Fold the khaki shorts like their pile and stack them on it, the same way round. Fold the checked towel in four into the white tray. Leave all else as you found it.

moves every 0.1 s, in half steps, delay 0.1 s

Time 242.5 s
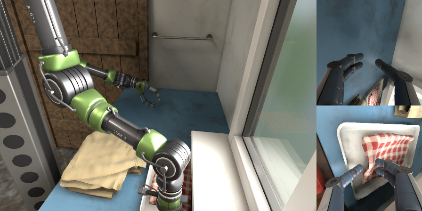C529 R513637345507587549511450586028t500477645i512522646m488522646e440552373 L499626490567572483570431482027t500523646i512479647m488479647e379552479

R495462487
R495464493
R494468497502500500500
R490466503506500501500
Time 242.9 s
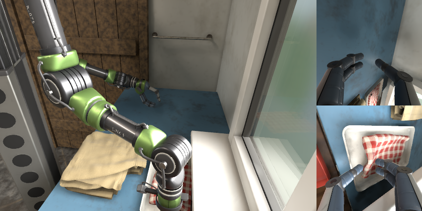C529 R513632343507587549511450586028t500477645i512522646m488522646e439552373 L499626490567572483570431482027t500523646i512479647m488479647e379552479

R487460505508500499500
R481454506508500499500
R479452508508500499500
R477452509508502497500
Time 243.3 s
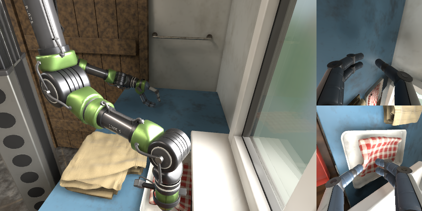C529 R511625344507585552511447584028t500477645i512522646m488522646e437552374 L499626490567572483570431482027t500523646i512479647m488479647e379552479

R476454513511506495500
R472458517511508495500
R472458519511508493500
R469460523511508493500
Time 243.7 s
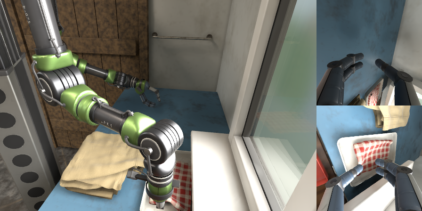C529 R508618346510582556512443581028t500477645i512522646m488522646e433553376 L499626490567572483570431482027t500523646i512479647m488479647e379552479

R467462526511508493500
R464464530511508493500
R466468530511508493500
R471474525509506495500
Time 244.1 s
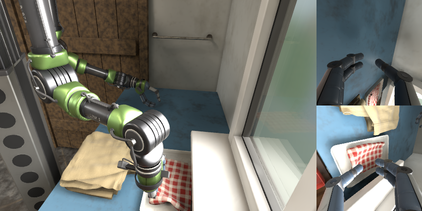C529 R503612350516578560513438577028t500477645i512522646m488522646e427553380 L499626490567572483570431482027t500523646i512479647m488479647e379552479

R478482520509506495500
R484488512
hold
hold
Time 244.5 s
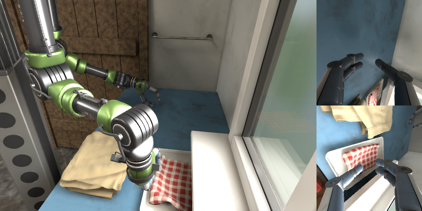C529 R499609353520575563514434574028t500477645i512522646m488522646e423553384 L499626490567572483570430482027t500523646i512479647m488479647e379552479

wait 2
Rt500491500i500509500m500509500 L498498500t500508500i500491500m500492500
R498498500t500483500i500517500m500517500 L496496500t500517500i500483500m500483500
R494496501t500476500i500524500m500524500 L494490499t500524500i500476500m500476500
R492492501t500474500i500527500m500527500 L490486499500500502500t500526500i500473500m500473500
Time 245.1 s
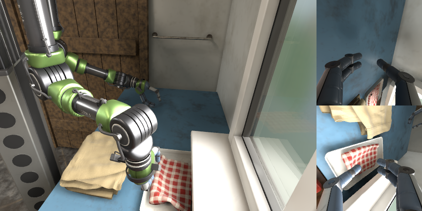C529 R499609353520575563514434574043t500469646i512529647m488529647e423553384 L499625490567572483570431482041t500530646i512472647m488472647e379552479

R488488503t500473500i500528500m500528500 L488482499t500527500i500472500m500472500
R485486504500502498500t500473500i500525500m500528500 L484478498500502504500t500527500i500477500m500472500
R483484504502502498500t500483500i500520499m500516500 L482476498502502504500i500482500m500484500
R483484506502504498500t500489499m500511499 L482472498502502504500t500512499i500487499m500488499
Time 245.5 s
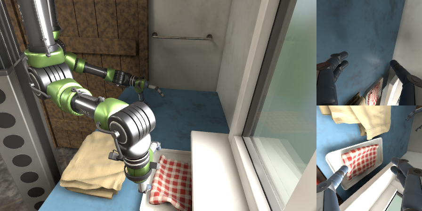C529 R498608353520575563514434574110t500436646i512562647m488563647e422553385 L497623490566573483570431482107t500563646i512439648m488438648e376552479

R483482504 L482472498502502504500i500492499
R483482504502504498500 L482472498502502504500
R483482504 L484472498502502504500
R483484504502502498500 L482472498502502504500
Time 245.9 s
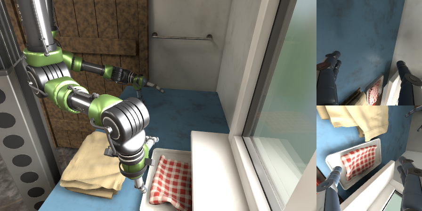C529 R496605354522574563515433573126t500425645i512574646m488574646e420552387 L495619489564574483572433480126t500575645i512426647m488426647e373552477

R483484504502502498500 L482472498502502504500
R483482504502502498500 L482470498502502504500
R483482504502502498500 L482472496502504504500
R483482504502502498500 L482472496
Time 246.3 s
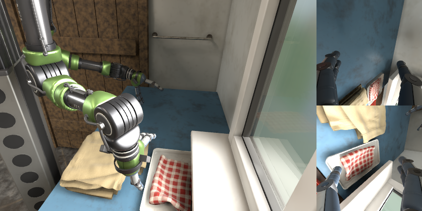C529 R493603355524573564515432572126t500425645i512574646m488574646e418552389 L492615489562576483573435479126t500575645i512426647m488426647e369551476

R483484504502504498500 L482472496502502504500
R483484506 L482472498502502504500
R483482506 L482472498502502504500
R483482504502502498500 L482472498502502504500
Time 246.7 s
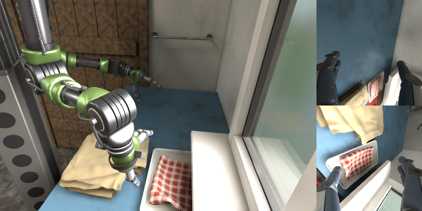C529 R491600356525572564516431571126t500425645i512574646m488574646e416552391 L489610488560578482574437477126t500575645i512426647m488426647e366550474

R483482504 L482472498500502504500
R483484504502504496500 L482472498500502504500
R483484504 L482472498502504504500
R483484504 L484472498502504504500
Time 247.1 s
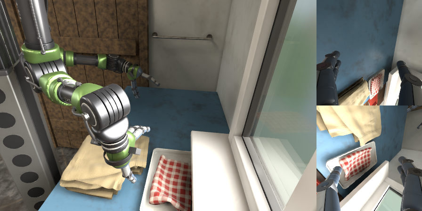C529 R489597356527571565516431570126t500425645i512574646m488574646e415551393 L487606488558579482576439476126t500575645i512426647m488426647e363549473

R483482504502502498500 L482472498502502504500
R483482504502502498500 L482472496502502504500
R483484504502502498500 L482472496502502504500
R483484504502502498500 L484474496502502504500
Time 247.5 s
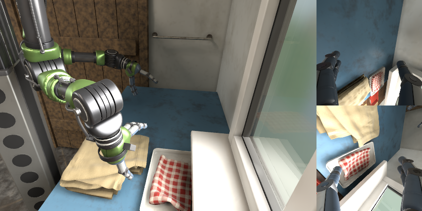C529 R486595357529571565516430569126t500425645i512574646m488574646e414551395 L484602488556581482577441474126t500575645i512426647m488426647e361548472

R485486504 L486478498502502504500
R490488503500502498500 L488482499
R492492503500502500500 L492486499500502502500
L494490499
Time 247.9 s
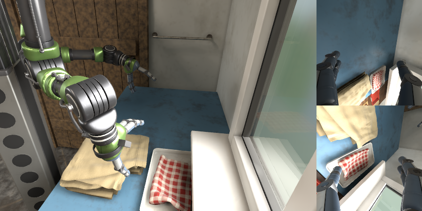C529 R484593358530570565516429569126t500425645i512574646m488574646e413550397 L482598487554582482578443473126t500575645i512426647m488426647e359547471

hold
R498498500
hold
hold
R500500500t500509500i500491500m500491500
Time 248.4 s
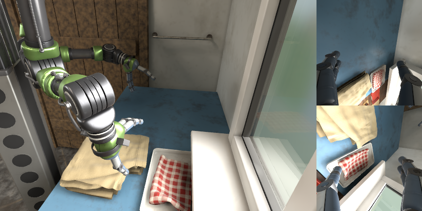C529 R484592358530570565517429569126t500425645i512574646m488574646e412550397 L481597487554582481578443473126t500575645i512426647m488426647e358547470

R504502500t500513500i500487500m500487500
R508506501498498500500t500512500i500488500m500488500
R514510502498498502500t500511500i500489500m500489500
R518516504496496504500t500512500i500488500m500488500
